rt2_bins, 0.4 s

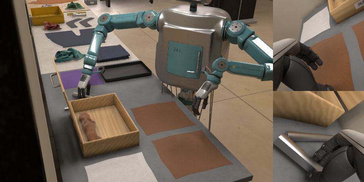R 420 -484 865, 0 0 -100, 100 7 0, 17, tips 15 23 124, 22 55 126, 4 56 126. L 403 200 992, 0 0 -100, -97 26 0, 47, tips 15 -15 125, 21 -78 125, 4 -78 125. Base. Camera 1566 518 1736, -76 -43 -48, -50 87 0

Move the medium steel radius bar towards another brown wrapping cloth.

0 128 128 137 128 128 128 250 128 128 128 128 128 128 128 128 128 128 128 128 128 128 128 129 128 128 128 128 128 128 128 128 128 128 128 128
